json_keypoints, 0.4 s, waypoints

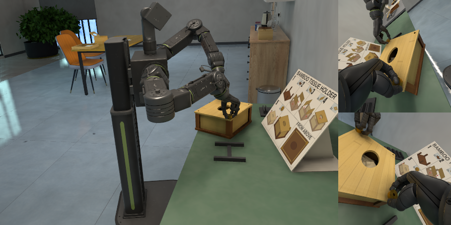R 379 -260 108, 0 0 -100, 90 44 0, 17, tips 11 24 104, 20 53 105, 4 54 104, -9 36 47, -18 35 42. L 386 -9 111, 1 2 -100, -17 99 1, 8, tips 12 -24 105, 17 -37 94, 5 -53 104, -8 -36 47, -18 -35 43. Base. Camera 111 -1396 592, 1 93 -37, 100 -3 -6
{"right": {"points": [378.7, -259.8, 228.3, 362.1, -268.1, 108.4, 395.0, -252.0, 108.3], "thumb": [11.4, 24.0, 104.0], "index": [20.3, 52.6, 104.5], "middle": [4.4, 53.6, 104.3], "ring": [-8.6, 35.8, 46.7], "little": [-18.4, 35.2, 42.3]}, "left": {"points": [384.9, -11.3, 230.9, 383.5, 4.4, 111.1, 388.2, -23.3, 110.7], "thumb": [12.2, -24.3, 104.6], "index": [17.3, -36.6, 93.6], "middle": [5.3, -53.2, 104.2], "ring": [-8.2, -35.7, 46.9], "little": [-18.0, -34.6, 42.7]}, "base": [0.0, 0.0, 0.000]}

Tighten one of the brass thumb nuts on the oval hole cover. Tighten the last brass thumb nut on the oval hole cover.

{"right": {"points": [381.1, -261.5, 226.6, 371.0, -264.7, 106.6, 391.4, -257.3, 106.6], "thumb": [15.8, 40.2, 98.8], "index": [18.8, 45.9, 102.7], "middle": [5.3, 47.4, 102.3], "ring": [-8.7, 36.0, 46.4], "little": [-18.1, 35.2, 42.2]}, "left": {"points": [385.9, -6.2, 219.7, 386.8, 3.4, 99.7, 383.8, -16.4, 99.7], "thumb": [14.2, -41.7, 98.6], "index": [19.3, -50.7, 104.1], "middle": [5.2, -48.2, 102.2], "ring": [-8.3, -35.2, 47.3], "little": [-17.4, -33.9, 43.4]}, "base": [-0.2, 0.1, 0.000]}
